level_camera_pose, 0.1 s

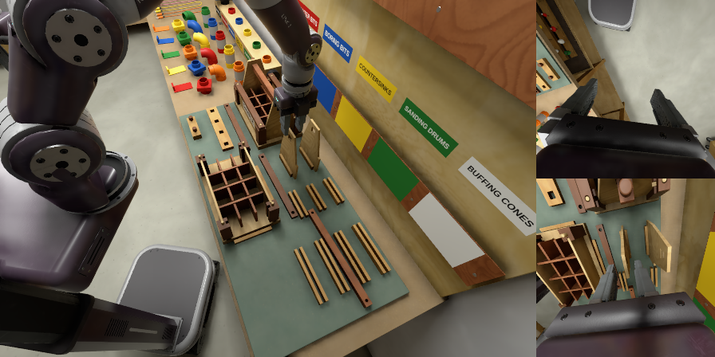R 65 489 493, 0 100 0, 92 0 38, 32. L -613 379 595, 0 100 0, -99 0 13, 94. Base. Camera 679, 0 83 55, 100 0 0
R516622373500600500592500538032 L347595399500600500401500513094 B500500500

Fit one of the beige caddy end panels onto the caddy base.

R516627373
